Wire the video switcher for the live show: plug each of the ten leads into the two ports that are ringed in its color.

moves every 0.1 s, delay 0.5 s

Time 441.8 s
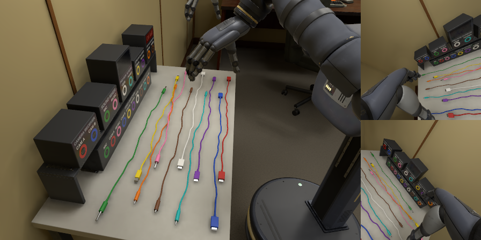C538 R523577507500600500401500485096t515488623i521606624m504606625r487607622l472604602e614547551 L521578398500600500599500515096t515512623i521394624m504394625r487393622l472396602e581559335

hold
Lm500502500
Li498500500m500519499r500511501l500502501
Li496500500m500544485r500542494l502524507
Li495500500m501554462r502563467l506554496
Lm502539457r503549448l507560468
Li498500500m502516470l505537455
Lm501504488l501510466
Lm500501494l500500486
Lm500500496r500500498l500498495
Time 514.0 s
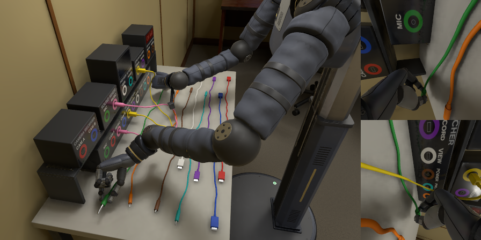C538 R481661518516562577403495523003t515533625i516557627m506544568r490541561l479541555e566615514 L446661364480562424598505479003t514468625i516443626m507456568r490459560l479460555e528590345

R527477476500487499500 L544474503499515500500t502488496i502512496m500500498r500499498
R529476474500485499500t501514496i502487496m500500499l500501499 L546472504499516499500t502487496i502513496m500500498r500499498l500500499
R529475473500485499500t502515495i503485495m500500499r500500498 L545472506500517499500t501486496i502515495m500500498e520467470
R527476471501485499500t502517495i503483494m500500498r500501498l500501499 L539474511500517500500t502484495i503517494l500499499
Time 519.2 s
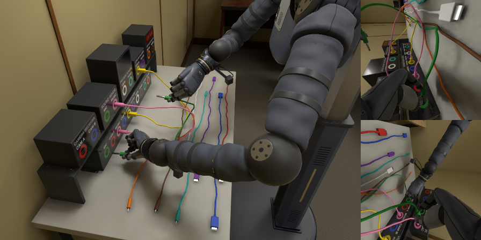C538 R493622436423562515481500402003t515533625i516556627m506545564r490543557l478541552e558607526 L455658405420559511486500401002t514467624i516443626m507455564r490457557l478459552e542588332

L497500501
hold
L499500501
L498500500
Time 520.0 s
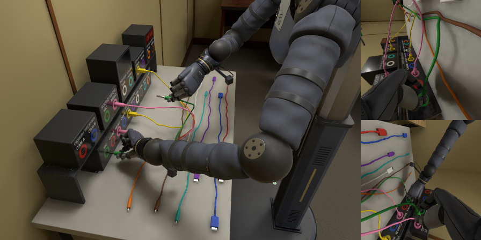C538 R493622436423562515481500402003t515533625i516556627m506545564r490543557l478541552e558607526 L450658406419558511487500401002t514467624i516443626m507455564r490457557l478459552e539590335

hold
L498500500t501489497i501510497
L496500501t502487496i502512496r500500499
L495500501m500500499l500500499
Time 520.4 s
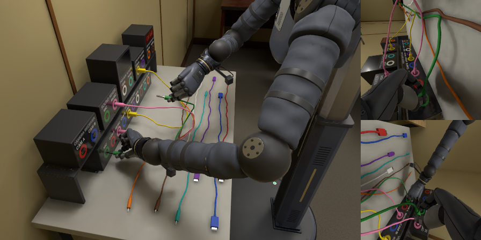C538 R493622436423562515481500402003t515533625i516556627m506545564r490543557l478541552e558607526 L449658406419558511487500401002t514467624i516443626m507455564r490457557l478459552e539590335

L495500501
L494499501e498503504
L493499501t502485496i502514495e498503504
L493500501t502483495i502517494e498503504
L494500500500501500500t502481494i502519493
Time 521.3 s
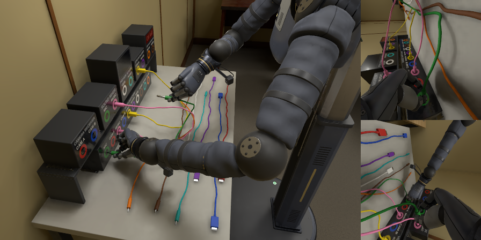C538 R493622436423562515481500402003t515533625i516556627m506545564r490543557l478541552e558608526 L447658407419558511487500401002t515467624i517443626m507455563r490457556l478459551e537591337

Lt505477491
Lt504482494i502518493
L498499501t501494498i500506498l500501500
Lt500501500i500499500
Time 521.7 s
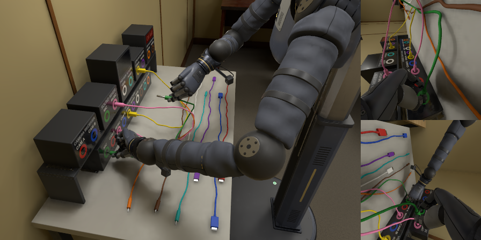C538 R493622436423562515481500402003t515533625i516556627m506545564r490543557l478541552e558608526 L446658406420558511486500401001t515465624i522444627m507455563r490457556l478459551e537591337

Lt500502500i500498500
L499499500t500503500i500497500
L503499499499501498500t500504500i500496500
L508500498499502496500t501506500i499492499m500501505r500501502l500500503
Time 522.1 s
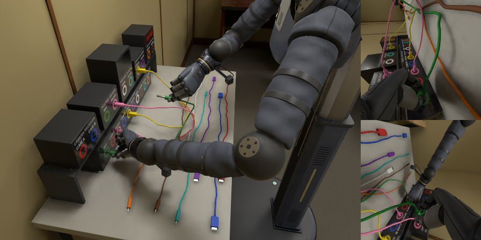C538 R493622436423562515481500402003t515533625i516556627m506545564r490543557l478541552e558608526 L446658407420558511486500401001t513466624i517444626m507455563r490457556l478458551e537591337

L511500498499503495500t501502500i498495499m500502507r500502506l501501503
L512500498500503495500t501499500m500501507r500500505l501502506
L510500498500502496500t501498500m500500503r500501502
L507500498499502497500m499500502r500500502l500500503
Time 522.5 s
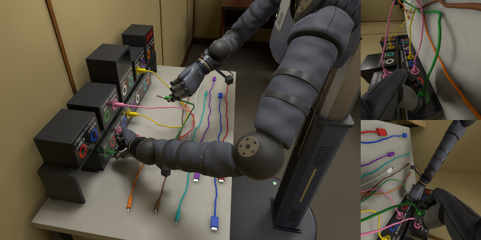C538 R493622436423562515481500402003t515533625i516556627m506545564r490543557l478541552e558608526 L446658407420558511486500401005t513469624i517441627m507455563r490457556l478459551e537591337

Lm499500502l500500502
L501500500500500499500r500500502
Li500501500m500500502r500500502l501500501
Lr500500502l501500501
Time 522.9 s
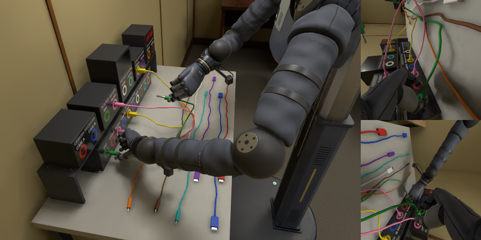C538 R493622436423562515481500402003t515533625i516556627m506545564r490543557l478541552e558608526 L450658406424563513482500402011t514472624i515435626m507457570r490459561l478460555e536587335

Lt500496500i500505500m500499502r500501502
Li500506500
L500500501501500500500t500496500i500506500
Lt501496500i501506500
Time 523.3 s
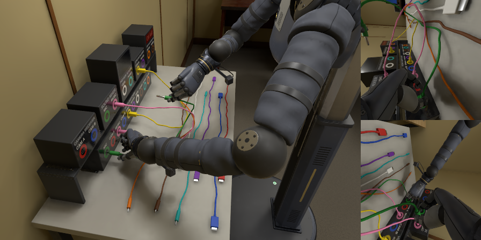C538 R493622436423562515481500402003t515533625i516556627m506545564r490543557l478541552e558608526 L452658405426566514481499402010t515471624i515434626m506457572r490459563l478461558e535585333

Lt500496500i501506500
Lt500496500i501506500
Lt500496500i501506499
L500499500t500499500
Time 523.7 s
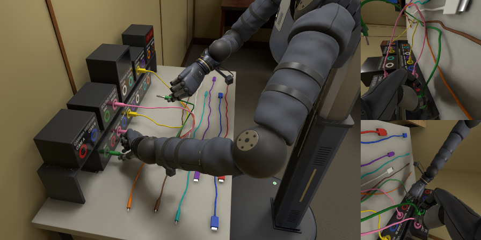C538 R493622436423562515481500402003t515533625i516556627m506545564r490543557l478541552e558608526 L452658405426566514481500402006t515468624i515438626m506457574r490460566l479461559e535585333

L499498499t500492498i501509497m500500499l500500499
L498498500t501486495i502515494m500500497r500500497l500500497
L496499500t502481493i504520492
L494500500m500500497r500500497l501500497
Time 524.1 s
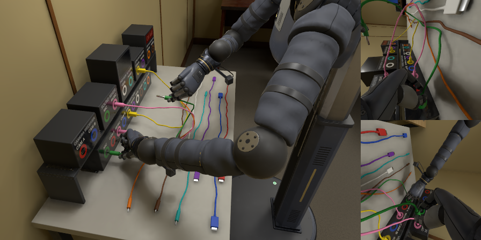C538 R493622436423562515481500402003t515533625i516556627m506545564r490543557l478541552e558608526 L452658406426566515481500402000t515464624i516445626m506456574r490460566l479461559e536585334

L493499500m500500497r500500497l501499498
L491498501m500500497r500500497l501499498
L490499501m500500497r500500497l500500498
L488499499m500500497r500500497l500500498
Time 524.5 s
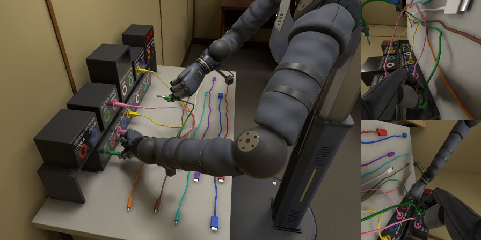C538 R493622436423562515481500402003t515533625i516556627m506545564r490543557l478541552e558608526 L452658405426566515481500402000t515464625i516447626m506456573r490460565l479461558e535585333

L487498498
L486497499m500500497r499499498l500499498
L484497500
L482497498
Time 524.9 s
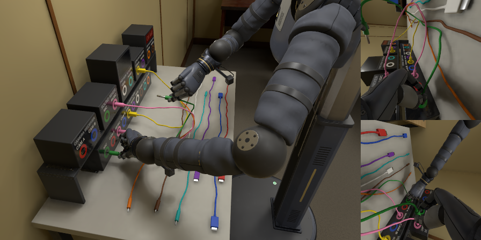C538 R493622436423562515481500402003t515533625i516556627m506545564r490543557l478541552e558608526 L451658405427566515481501402000t515464625i516448626m506456569r490460561l479460555e535585334

L484497496m500499498r500499499l500499499
L485496497
L484495497
L484496497r500498499
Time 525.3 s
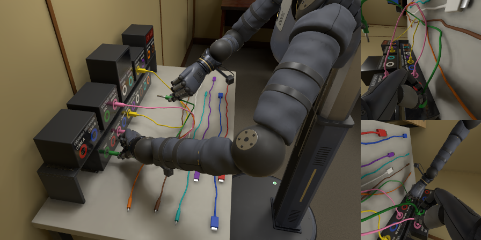C538 R494622436423562515481500402003t515533625i516556627m506545564r490543557l478541552e558608526 L451658405427567515480501402000t516464625i516448626m506456566r490460558l479460553e534586335

L484498496
L487500497
L488500497
L488499497
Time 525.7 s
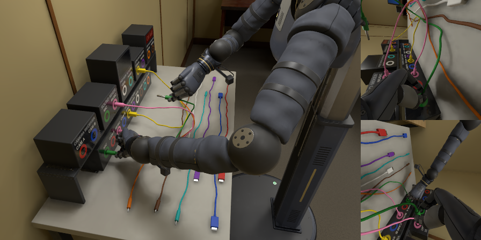C538 R493622436423562515481500402003t515533625i516556627m506545564r490543557l478541552e558608526 L449658406427567516480501402000t516463624i516448626m506455563r490459557l478459551e533586336

hold
hold
L494499498500499501500t498486495i503518493m500500501r500500501
L499499500500500500500t497495498i501506497m500501505r500502503l501502502
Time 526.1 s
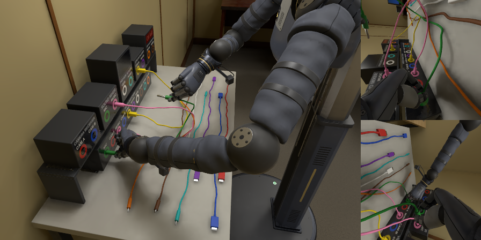C538 R494622436423562515481500402003t515533625i516556627m506545564r490543557l478541552e558608526 L448657406427567516480501402000t519462624i516446626m506455563r490457556l478458551e533586336

L499500500t496506500i499493499m500502508r500501505l501502505
L499499500t496510500i499488499m500500506r500502505l501502507
L503497500t497510500i499488499m500500503l500501506
L510493499t499506500i499492500m500500502r500500502
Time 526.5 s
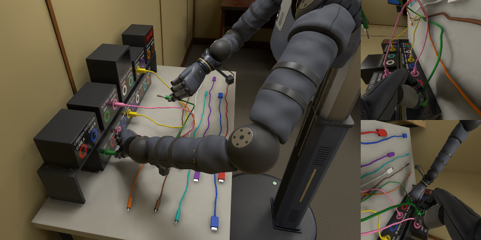C538 R494622436423562515481500402003t515533625i516556627m506545564r490543557l478541552e558608526 L448657406427567516480501402000t519462624i516446626m506455563r490457556l478458551e533586336

L517485497t500501500i500498500m500500502r500500502
L523476495m500500502r500500502
L529468494m500500502r500500502
L534464493m500500502r500500502
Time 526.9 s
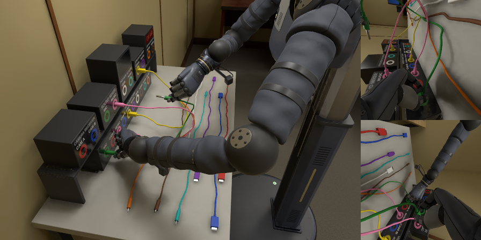C538 R493622436423562515481500402003t515533625i516556627m506545564r490543557l478541552e558608526 L447657406427567516480501402003t516467624i516441625m506456570r490459561l479461556e533585336

L535462493
L534463493
L527471490501498500500
L520479486500496500500
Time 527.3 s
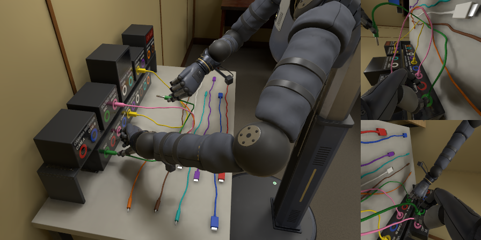C538 R493622436423562515481500402003t515533625i516556627m506545564r490543557l478541552e558608526 L454651405427567516480501402012t515472624i515434625m506456572r490459564l479461559e535579329

L514487485500492500500
L507493484500487500500
L502501482499483500500
L498506480499482500500
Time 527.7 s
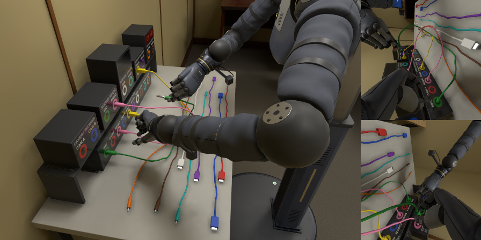C538 R493622436423562515481500402003t515533625i516556627m506545564r490543557l478541552e558608526 L469635401427567515480501402012t515472624i516434625m506456574r490459566l479461559e539560318

R500500498 L495509479499482500500
R499500493 L493511478499482500500
R497500484t500512496e492500487 L493511479499482500500
R494500473 L493509482500484500500
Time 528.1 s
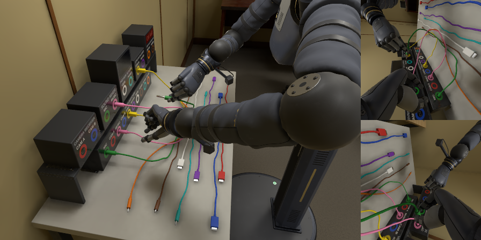C538 R493622436423562515481500402003t515533625i516556627m506545564r490543557l478541552e558608526 L475628395425566507492502400012t515472624i516434625m506456574r490459566l479461559e543548314

R489500464 L495507485500488500500
R480502459t503512497 L496505490500492501500
R469504463t504513497i502488496 L498503494500495501500
R458507478t504515496i502486495
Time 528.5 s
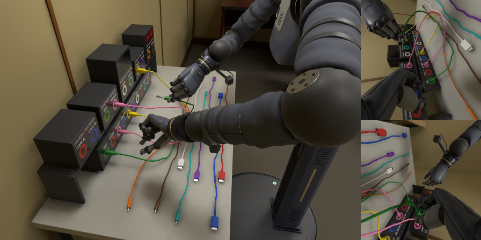C538 R493622434423562515481500402003t515533625i516556627m506545564r490543557l478541552e557608525 L473632385426566486519500402012t515472624i516434625m506456574r490459566l479461559e543548314

R452508493t504517496i503485495m500500499r500500499
R455508504t504518495i503484494l500501499
R463506507t504520494i503482493e481482503
R475504506t504521493i503480492e482483505
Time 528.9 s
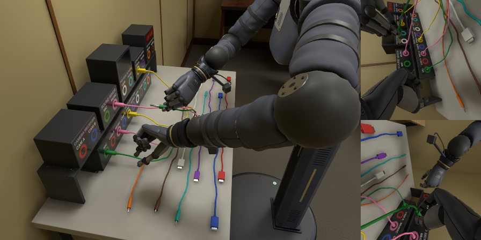C538 R487623420423562515481500402003t512533625i516556627m506545564r490543557l478541552e551608511 L471635378430566472537501407012t515472624i516434625m506456574r490459566l479461559e541549315

R486502504e489488504 L500500500
R495501502t504516495i498484494m500500499
R499500501t508508498i490490496
Rt507507498i493491496m500500501
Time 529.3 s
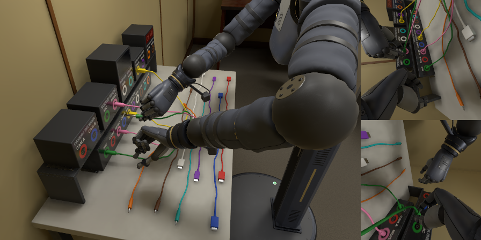C538 R469626415423562515481500402002t513534625i517556627m506545564r490543556l478541552e543602503 L471635377430566471539501408012t515472624i516434625m506456574r490459566l479461559e541549315

Rt506510498i501488496r500500501l501499501
Rt500512496
hold
hold
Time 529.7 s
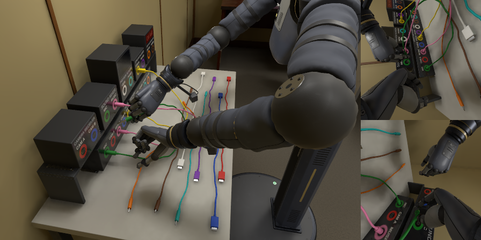C538 R461627417423562515481500402000t509539624i525554627m506545563r490543556l478542551e538597504 L471635377430566471539501408012t515472624i516434625m506456574r490459566l479461559e541549316

hold
hold
hold
hold
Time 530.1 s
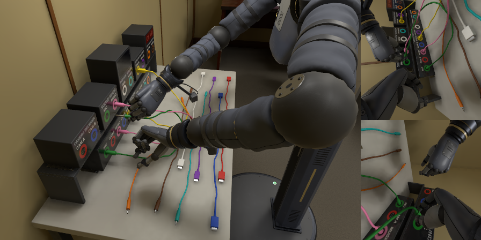C538 R462627417423562515481500402002t512533625i517556627m506545564r490543557l478541552e538597504 L471635377430566471539501408012t515472624i516434625m506456574r490459566l479461559e541549316

hold
hold
R497500500499502498500
R494501500499504496500e493493496
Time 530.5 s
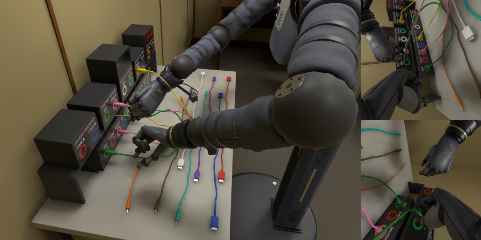C538 R462627417423562515481500402002t509534624i517556627m506545564r490543557l479541552e538597504 L471635377430566471539501408012t515472624i516434625m506456574r490459566l479461559e541549316

R491501500498507494500e487487494
R489502500498508492500e486484492
R488502500498508492500e488485491
R489501501498506494500e490487492
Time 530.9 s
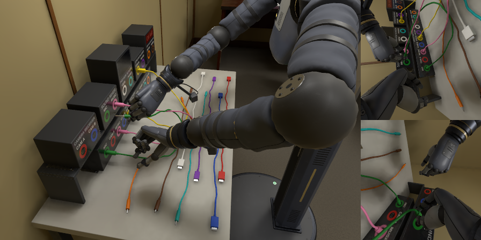C538 R462627417423562515481500402002t509534624i517556627m506545564r490543557l479541552e538597504 L471635377430566471539501408012t515472624i516434625m506456574r490459566l479461559e541549316

R491500502499504497500e492489496
R493499501e493491498
R495500501e494492500
R495499501e495492501
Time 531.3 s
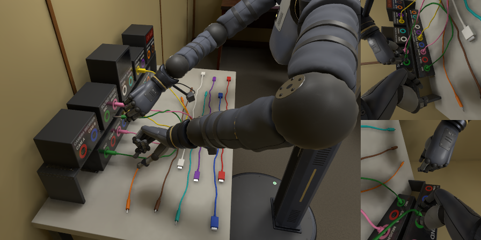C538 R458628417430569520472499404002t509534624i517556627m506545564r490543557l479541552e534592501 L471635377430566471539501408012t515472624i516434625m506456574r490459566l479461559e541549315

R497500501e496493501
R498500501e496493502
Rt503511497e495493502
R497500501t503512497i501488496
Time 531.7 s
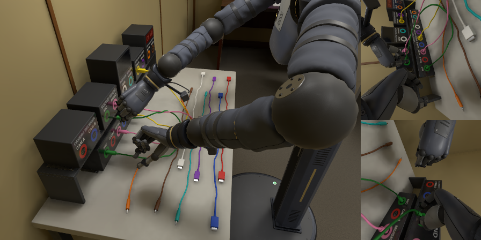C538 R454629417436573523466500406002t509534624i517556627m506545564r490543557l479541552e530587499 L471635377430566471539501408012t515472624i516434625m506456574r490459566l479461559e541549315

R497500501t502514496i501487495r500500499
R497500502t501516496i501485495m500500499l500501499
R496500502t501518495i502484494
Rt501520494i503483493
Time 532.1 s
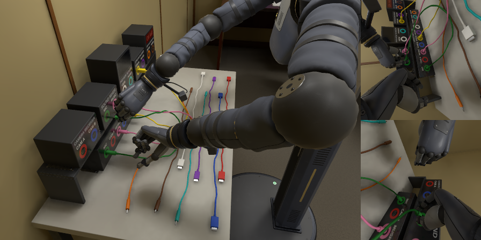C538 R453629417436573523466500406002t509534624i517556627m506545564r490543557l479541552e528584500 L471635377430566471539501408012t515472624i516434625m506456574r490459566l479461559e541549316

Rt501521493i504482492
Ri503483493
hold
Rt514516497i502489496
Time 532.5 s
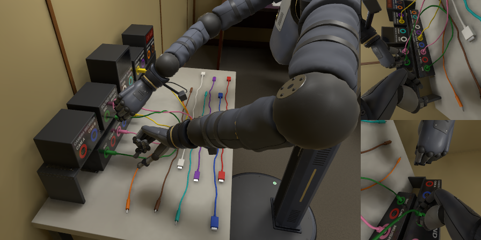C538 R453628417436573522467500406002t509533625i516555626m506545564r490543557l478541552e527583500 L471635377430566471539501408012t515472624i516434625m506456574r490459566l479461559e541549315

Rt514506500i500497499
Rt509500501i500502501
R501500500t508502500i500499500
Rt508505499i500498499
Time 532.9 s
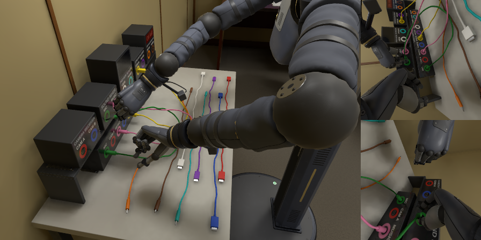C538 R452628418436573523466500406000t502536623i517550624m506545563r490543556l478542551e527583500 L471635377430566471539501408012t515472624i516434625m506456574r490459566l479461559e541549315

Rt508506498i500497498
Rt509507498i501496498
Rm500501499r499501499
Rt507497502i500505503m500501498r499501498l500501498
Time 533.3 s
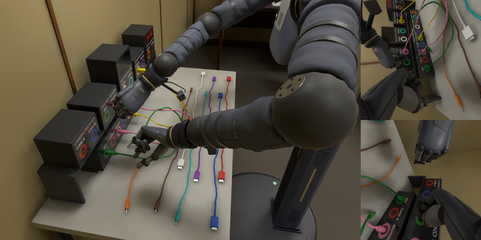C538 R452628418436573523466500406000t508547621i518541621m506545563r490543556l478542551e527583500 L471635377430566471539501408012t515472624i516434625m506456574r490459566l479461559e541549315

Rt506494502i499507503m500500501r499500500l500500501
Rt505495502m500499503r500499502l501499502
Rt505497502i500505502m500498506r501498505l501498504
Rt505499502i500505502m500499505l501498504
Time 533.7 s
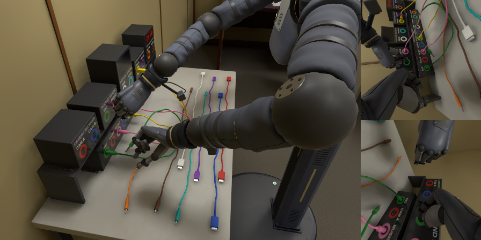C538 R452629418436573523466500406000t508548620i519540621m506545563r490543556l478542551e527583500 L471635377430566471539501408012t515472624i516434625m506456574r490459566l479461559e541549315

Rr500499503
Rt504497501i500506502m500500503r500499503l500499502
R501500500t504495502i500507503m500500503r500499503l500500503
R503499499m500500503r500500503
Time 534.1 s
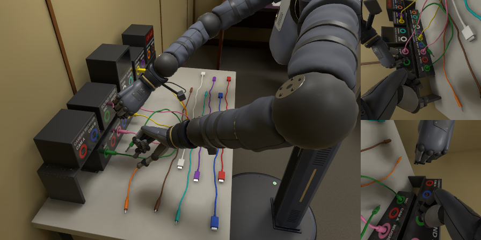C538 R452629418436573523466500406000t509546621i519542623m506545564r489543556l478542551e527583500 L471635377430566471539501408012t515472624i516434625m506456574r490459566l479461559e541549315

R504499499t504497501i501506502m500500502r500500502l501500502
Rt504499500i502504501l501500500
Rm500500499r500500498l500500499
Rt503498501i501504502m500500498l500500498 Lt500502500i500499500
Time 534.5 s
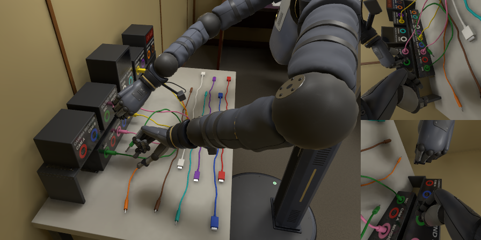C538 R452629418436573523466500406000t509547622i519544623m506544569r490541561l478540555e527583500 L471635377430566471539501408012t515472624i516434625m506456574r490459566l479461559e541549315

R503499500t502494502i500507503r500500499l500500499
R508497499500501500500t502486502i499514504m500500501r500500502l500500501
R517495496500504500500t502480502i499521503m500500504e499499501
R527493494500508500500t502483501i499518501r500500502l500500502e499498498
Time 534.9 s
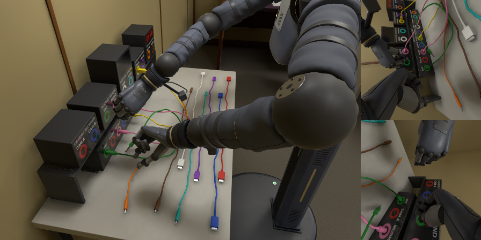C538 R453628418436573523466500406000t509547621i520544623m506544572r490541564l479540558e527583500 L471635377430566471539501408012t515472624i516434625m506456574r490459566l479461559e541549315

R537490492500511500500t501491501i498510500r500500502e503504494 L500500502501500499500
R545489491500513500500t501497501e507511488 L499500506503499498500
R547490498500514500500t502500501i498501500l501500501e509514490 L497500512505498497500
R545492509501514500500e510514496 L496501518508497495500
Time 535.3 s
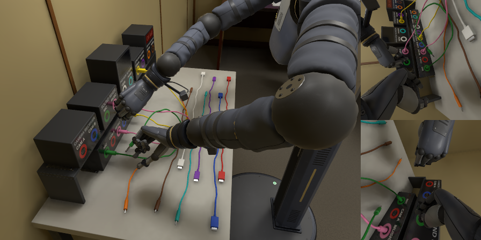C538 R454628417436573523466500406000t510542622i520550625m506544571r490540563l478540557e528584500 L471635377430566471539501408014t515474624i516433625m506456574r490459566l479461559e541549315

R537496525502509501500i498499499e511515513 L494502525511496492500
R528500540502503502500t501500500e512514533 L493502530513495490500
R518504549503499503500t501500500 L492501532514495490500
R513505551503498503500 L492502532514495490500
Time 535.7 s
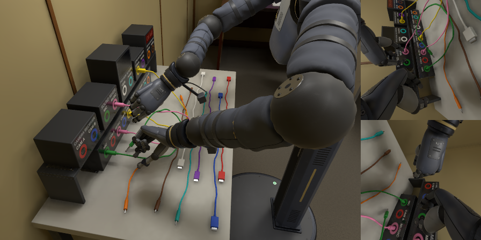C538 R470624414440573532452499412015t512526624i518567627m506544574r490540566l478540559e529586498 L471636378432567472540502408014t515474624i516433625m506456574r490459566l479461559e540549316

R511506551503498502500t501501500i499500500 L493503531514495490500
R511505549502498502500e514496550 L493503530515495491500
R510504544502498502500e514494545 L493503527515495491500
R508504538502499502500e514494537 L493504525514495490500
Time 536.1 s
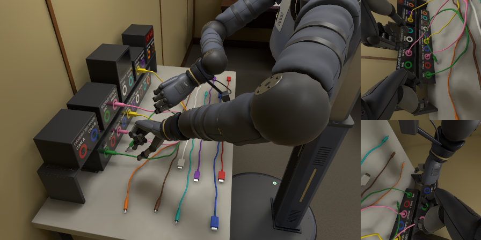C538 R486622424443572540442499419014t513527624i516566626m506544574r490541566l479540559e534592504 L469637388441578479546511412014t515474624i516433625m506456574r490459566l479461559e533551320

R506503527 L493508525513495491500
R504502517501500500500 L492513526512496492500
R502501508501499500500 L492520524510497493500
L492524521508497495500
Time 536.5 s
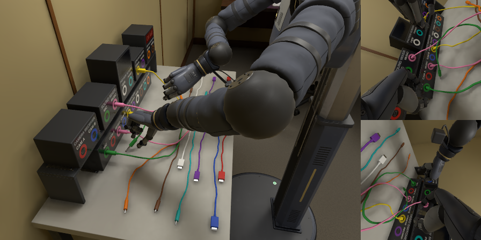C538 R491624445439568541444499417013t514527624i515566626m506544574r490541566l479540559e539592526 L466638402454589493555522419014t515474624i516433625m506456574r490459566l479461559e526554325

L495521515506498496500i499500500
L498514509504499498500e497512509
L499507504502499499500e498506505
Le500503502
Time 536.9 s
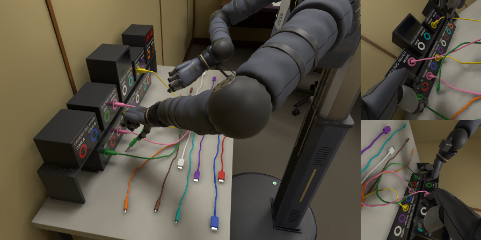C538 R494625458437566541446500416013t515527624i515566626m506544574r490541566l479540559e545590538 L463642414467594508564529428014t515474624i516433625m506456574r490459566l479461559e521560331

hold
hold
L499502501
L498504501
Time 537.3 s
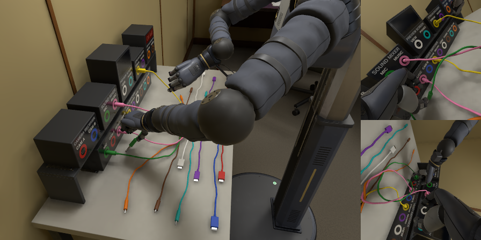C538 R494625458437566541446500416013t515528624i515566626m506544574r490541566l479540559e545590539 L461651421473595516568531433014t515474624i515433625m506456574r490459566l479461559e519568337

L497509501
L496513502
L496514502
L497514503
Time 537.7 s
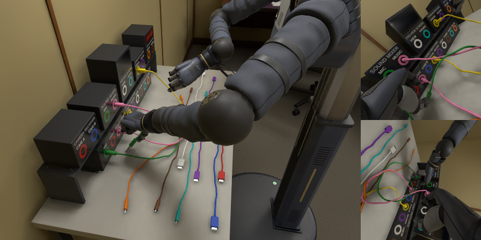C538 R494625458437566541446500416013t515528624i515566626m506544574r490541566l479540559e545590539 L461651422473595517568531434014t515474624i515433625m506456574r490459566l479461559e519569337

L497510502
R500500500 L498506501
L499503500
hold
